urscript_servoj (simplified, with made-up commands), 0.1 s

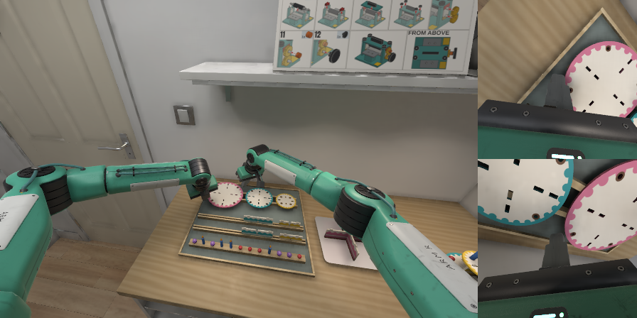R joints 79 -1 -87 44 82 -63 9, 783 89 45, 22 28 -93, -60 79 10, 0. L joints 83 43 -98 97 62 -73 94, 674 245 45, 34 11 -94, 54 -83 10, 0. Torso joints 662. Base. Camera 145 15 613, 82 13 -55, 15 -99 0
right: servoj([1.3751, -0.0234, -1.5238, 0.7741, 1.4358, -1.1012, 0.1543])
right: rq_move(255)
left: servoj([1.4491, 0.7431, -1.7104, 1.6864, 1.0878, -1.2708, 1.6491])
left: rq_move(255)
set_torso([0.662])
set_base([0.000, 0.000, 0.0000])

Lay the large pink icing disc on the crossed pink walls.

right: servoj([1.3473, -0.0346, -1.5246, 0.7491, 1.4216, -1.0776, 0.1410])
left: servoj([1.4173, 0.7366, -1.7156, 1.6701, 1.0594, -1.2462, 1.6560])
left: rq_move(254)
set_base([0.000, 0.000, 0.0002])
